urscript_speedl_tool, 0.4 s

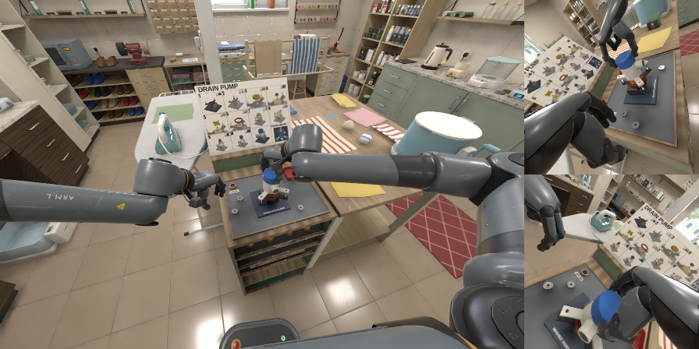R 34 439 432, -1 100 0, -55 -1 84, 51, tips 16 13 124, 27 80 125, 6 80 125, -14 42 56. L -158 458 338, 0 100 0, -45 0 -89, 42, tips 17 -17 123, 26 -76 124, 6 -76 124, -13 -40 67. Base. Head -6 46. Camera 620, 0 71 70, 100 0 0

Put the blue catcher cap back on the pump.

speedl(in_tool([-0.002, 0.000, 0.008, 0.00, 0.00, 0.00]), a=5) # right
rq_move(160) # right
set_thumb([0.000, 0.000, 0.000]) # right
set_index([0.000, 0.000, 0.000]) # right
set_middle([0.000, 0.000, 0.000]) # right
set_ring([0.000, 0.000, 0.000]) # right
speedl(in_tool([0.000, 0.000, 0.000, 0.00, 0.00, 0.00]), a=5) # left
rq_move(144) # left
set_thumb([0.000, 0.000, 0.000]) # left
set_index([0.000, 0.000, 0.000]) # left
set_middle([0.000, 0.000, 0.000]) # left
set_ring([0.000, 0.000, 0.000]) # left
set_base([0.000, 0.000, 0.000])
set_head([0.00, 0.00])
